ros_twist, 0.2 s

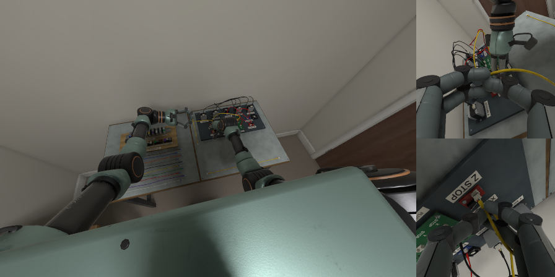R 620 -170 63, 53 14 -84, 44 80 41, 0, tips 0 -6 146, 12 6 147, -12 3 146. L 606 -39 218, 0 -95 -31, -77 20 -61, 0, tips 0 5 129, 12 -3 131, -12 -3 131. Base. Camera 120 -15 812, 50 -11 -86, -22 -98 0

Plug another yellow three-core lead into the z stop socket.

right_twist: {linear: {x: -0.002, y: 0.001, z: -0.015}, angular: {x: 0.00, y: 0.00, z: 0.00}}
right_gripper: {position: 0.000}
right_thumb: {thumb_x: 0.000, thumb_y: 0.000, thumb_z: 0.000}
right_index: {index_x: 0.000, index_y: 0.000, index_z: 0.000}
right_middle: {middle_x: 0.000, middle_y: 0.000, middle_z: 0.000}
left_twist: {linear: {x: 0.000, y: 0.000, z: 0.000}, angular: {x: 0.00, y: 0.00, z: 0.00}}
left_gripper: {position: 0.001}
left_thumb: {thumb_x: 0.000, thumb_y: 0.000, thumb_z: 0.000}
left_index: {index_x: 0.000, index_y: 0.000, index_z: 0.000}
left_middle: {middle_x: 0.000, middle_y: 0.000, middle_z: 0.000}
cmd_vel: {linear: {x: 0.000, y: 0.000}, angular: {z: 0.00}}
